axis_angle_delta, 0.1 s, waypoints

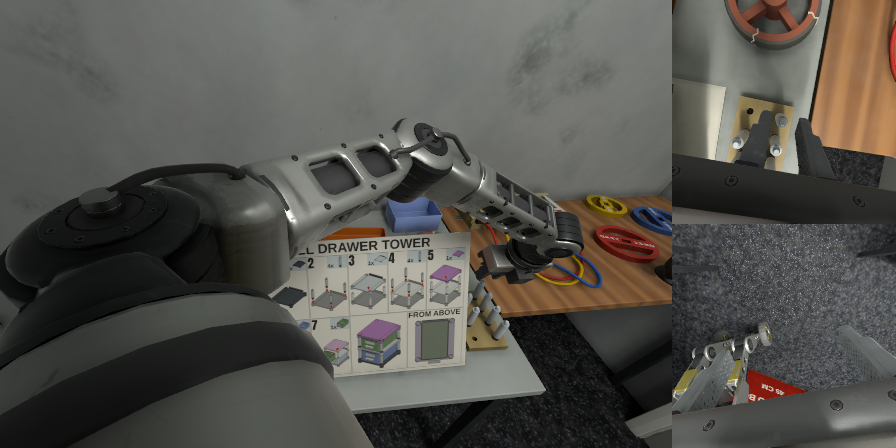R 359 -428 353, 0 0 -100, 0 -100 0, 110. L 597 205 110, 20 32 -93, 86 -52 0, 26. Base. Head 56 40. Camera 88 70 592, 43 63 -64, 83 -56 0

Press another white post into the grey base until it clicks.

right position: 0.0 0.0 0.0
left position: 0.0 0.0 0.0; rotation: -0.01 -0.88 0.47 0.2
head: -0.1 0.0
